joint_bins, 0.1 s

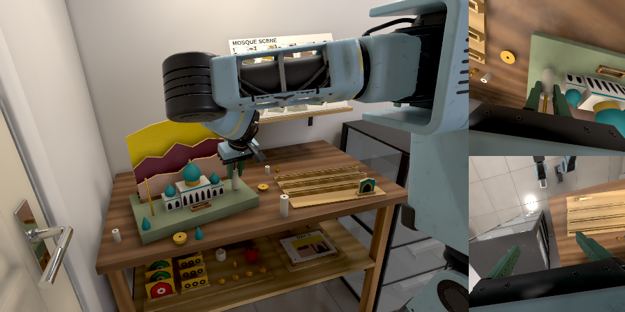R joints 100 38 -82 125 -86 97 -93, 341 -132 280, 0 0 -100, 0 100 0, 110. L joints 95 78 -112 113 -121 54 -122, 419 434 100, 34 6 -94, -18 98 0, 22. Torso joints 505. Base. Camera -337 633 513, 88 -23 -41, -28 -96 -5

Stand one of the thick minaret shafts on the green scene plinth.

128 128 128 128 128 128 128 255 127 127 128 127 127 127 129 0 128 128 128 128
